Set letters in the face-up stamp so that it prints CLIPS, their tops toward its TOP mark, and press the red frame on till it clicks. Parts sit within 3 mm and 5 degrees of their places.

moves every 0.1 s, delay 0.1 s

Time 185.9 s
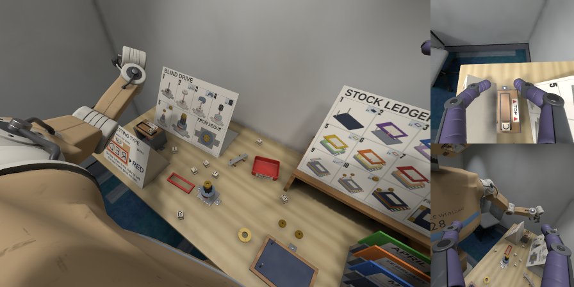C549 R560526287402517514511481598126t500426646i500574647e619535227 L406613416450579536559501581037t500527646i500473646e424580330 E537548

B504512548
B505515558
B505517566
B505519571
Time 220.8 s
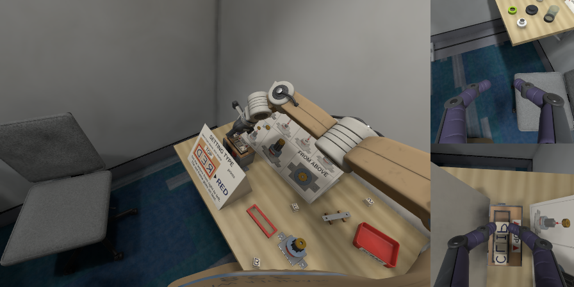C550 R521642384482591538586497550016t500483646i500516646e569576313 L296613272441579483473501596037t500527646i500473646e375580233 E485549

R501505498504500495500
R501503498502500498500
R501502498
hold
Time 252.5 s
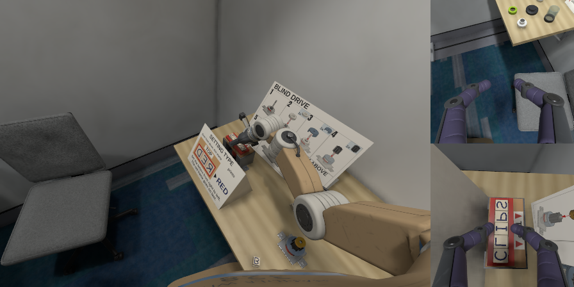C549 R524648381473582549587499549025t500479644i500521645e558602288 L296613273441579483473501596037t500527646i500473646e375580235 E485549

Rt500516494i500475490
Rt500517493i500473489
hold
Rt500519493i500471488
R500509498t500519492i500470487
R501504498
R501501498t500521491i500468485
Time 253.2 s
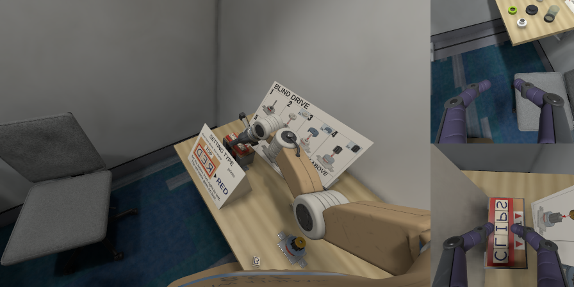C549 R524648381473583549587499549025t500479644i500521645e558602287 L296613273441579483473501596037t500527646i500473646e375580235 E485549

R500499498
R500497498t500523490i500466483
R500496498
R501495498t500524489i500464481
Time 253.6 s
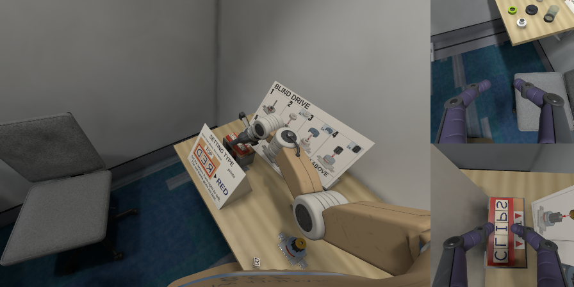C550 R524648380473583548587500549025t500479644i500522645e557602286 L296613272441579483473501596037t500527646i500473646e375580233 E485549

hold
Rt500525488i500462479
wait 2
R500499498501500501500
R500500498
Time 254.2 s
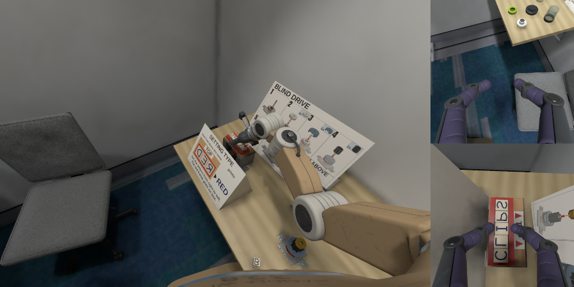C550 R524647380473583548587500549025t500480644i500522645e557602286 L296613272441579483473501596037t500527646i500473646e375580233 E485549

hold
R500501498
hold
R500500498500499500500
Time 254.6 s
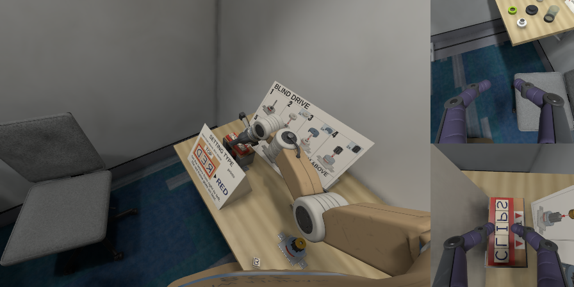C550 R523647379473583549587500549025t500480644i500522645e557602285 L296613272441579483473501596037t500527646i500473646e375580233 E485549

hold
hold
Re505498505
Re513497508
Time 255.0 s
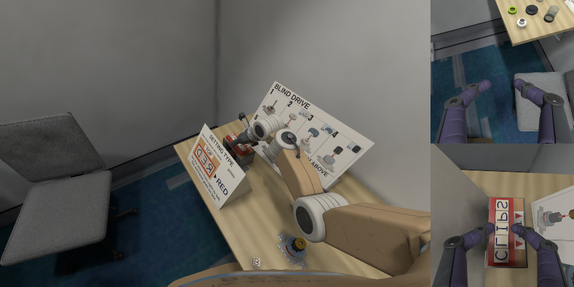C550 R523648379473583549587499549025t500480644i500522645e558602285 L296613272441579483473501596037t500527646i500473646e375580233 E485549

R500499499e517495511
Re519493513
Ri500461479e518493512
R501499498t500517493i500471487
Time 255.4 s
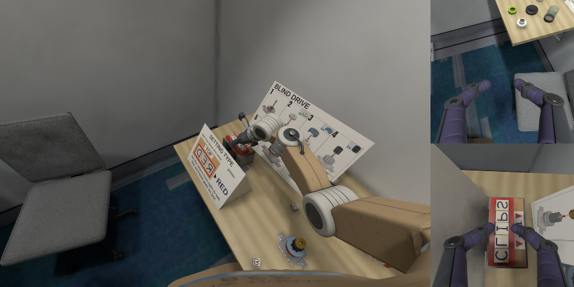C550 R523648380473583549587499549025t500480644i500522645e565601289 L296613272441579483473501596037t500527646i500473646e375580233 E485549

Rt500500499i500492497
Rt500488502i500509501
Rt500485502i500512501
Rt500484502i500514501
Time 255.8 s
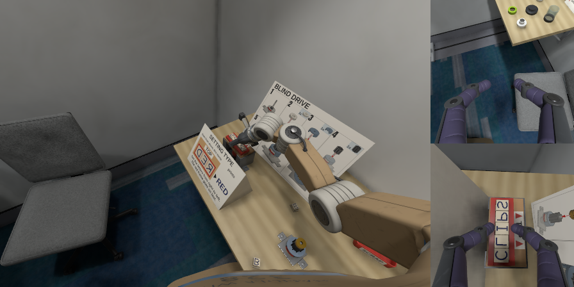C550 R523647379473583549587499549027t500479644i500523645e567600290 L296613272441579483473501596037t500527646i500473646e375580233 E485549

Rt500493501i500510501
Rt500499500i500503500
R502498500t500502500i500499500
R501497499
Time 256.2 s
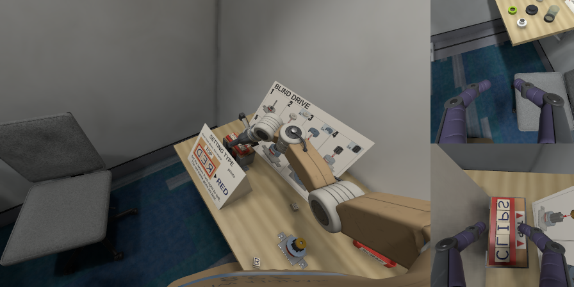C550 R523648379473583549587499550054t500465646i500535647e567600290 L296613272441579483473501596037t500527646i500473646e375580233 E485549

R501494499
R502486498
R503478496i500499500
R506471489e494501497
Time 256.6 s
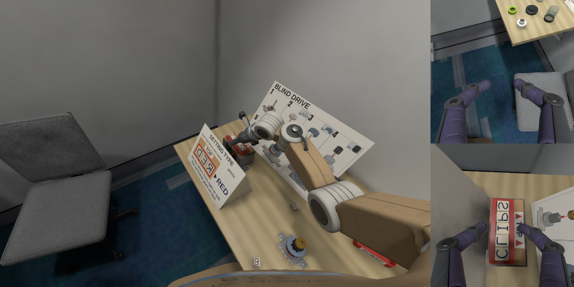C550 R523645379473583549587499549051t500466646i500534646e567600290 L296613272441579483473501596037t500527646i500473646e375580233 E485549

R509468482e487503493
R513469478e477504490
R514473476
R512479479
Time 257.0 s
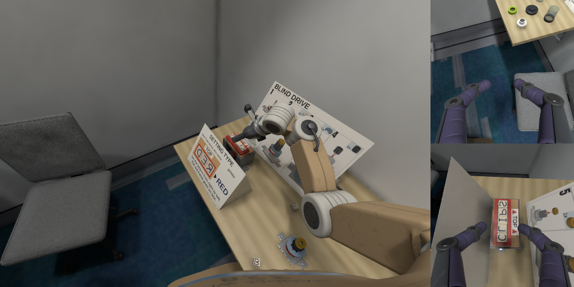C550 R527633373472582550587499549050t500466646i500533646e561602286 L296613272441579483473501596037t500527646i500473646e375580233 E485549

R509486484
R506492491
hold
hold
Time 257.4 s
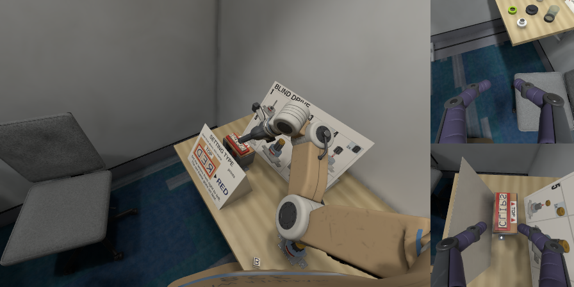C549 R531627366472582549587500549050t500466646i500533646e546601283 L296613272441579483473501596037t500527646i500473646e375580233 E485549

hold
hold
hold
R501498499
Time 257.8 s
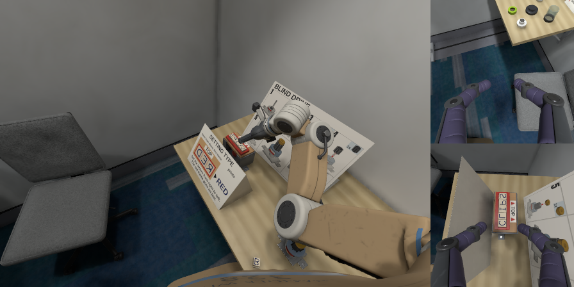C549 R530627366473583549587499549050t500466646i500533646e546601283 L296613272441579483473501596037t500527646i500473646e375580233 E485549

R501498499
hold
hold
hold
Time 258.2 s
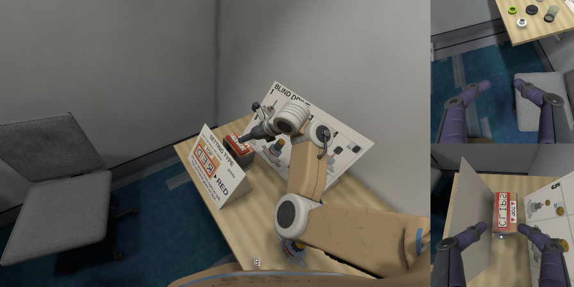C549 R530626366473583549587499549050t500466646i500533646e546601283 L296613272441579483473501596037t500527646i500473646e375580233 E485549

hold
hold
hold
hold
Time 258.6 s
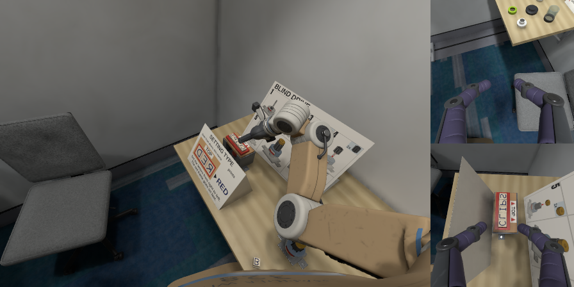C549 R530626366473583549587499549050t500466646i500533646e546601283 L296613272441579483473501596037t500527646i500473646e375580233 E485549

done
